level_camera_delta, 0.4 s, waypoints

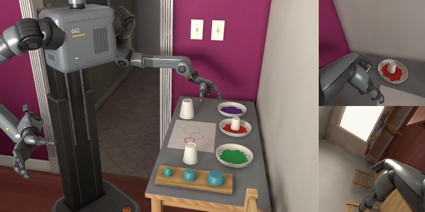R -378 561 807, 81 -5 -58, -55 25 -80, 96, tips 17 -13 122, 29 106 123, 6 107 125, -18 107 121. L 266 683 1487, 21 85 -49, -92 0 -39, 91, tips 17 7 124, 28 -100 124, 6 -101 125, -13 -40 66. Base. Camera 813, 0 44 90, 100 0 0

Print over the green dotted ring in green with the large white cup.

R500500500 L366485592500483500499t500499500i500500500m500500500r500500500 B500500500
